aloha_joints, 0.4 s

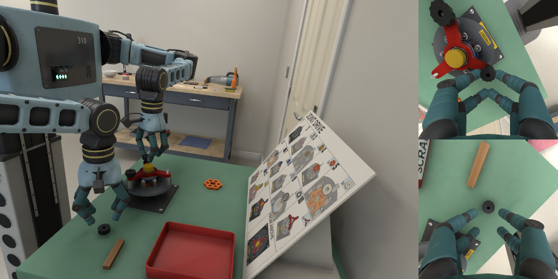R joints 79 62 -104 131 -110 76 37, 336 -193 44, 0 0 -100, -81 -59 0, 33, tips 19 -25 131, 19 25 131, -19 24 131, -19 -24 131. L joints 82 26 -95 117 -100 86 -120, 346 27 99, 0 1 -100, -85 53 0, 19, tips 18 17 129, 19 -18 131, -19 -5 127, -19 5 126. Torso joints 735. Base. Camera 647 -584 403, -20 92 -34, 97 24 9
[1.436, 0.450, -1.654, 2.050, -1.748, 1.508, -2.093, 0.17, 0.018, 0.017, 0.129, 0.019, -0.018, 0.131, -0.019, -0.005, 0.127, -0.019, 0.005, 0.126, 1.377, 1.079, -1.807, 2.294, -1.918, 1.331, 0.640, 0.30, 0.019, -0.025, 0.131, 0.019, 0.025, 0.131, -0.019, 0.024, 0.131, -0.019, -0.024, 0.131, 0.735, 0.000, 0.000, 0.000]

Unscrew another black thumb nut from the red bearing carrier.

[1.361, 0.456, -1.598, 2.110, -1.789, 1.569, -0.892, 0.04, 0.019, 0.003, 0.124, 0.019, 0.006, 0.120, -0.019, 0.006, 0.121, -0.019, -0.005, 0.121, 1.376, 1.078, -1.807, 2.292, -1.918, 1.331, 0.640, 0.30, 0.019, -0.025, 0.131, 0.019, 0.025, 0.131, -0.019, 0.024, 0.131, -0.019, -0.023, 0.131, 0.735, 0.000, 0.000, 0.000]
